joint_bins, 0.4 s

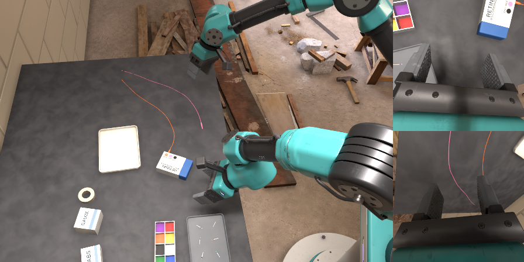R joints -1 42 80 -8 44 32, 752 -272 147, 25 25 -94, 44 83 34, 56. L joints -15 40 109 73 -27 105, 632 105 88, 67 1 -75, -2 -100 -3, 82. Camera 530 608 1029, 15 -58 -80, -96 -26 1

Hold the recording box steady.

125 153 98 203 150 184 61 119 143 120 94 117 166 222
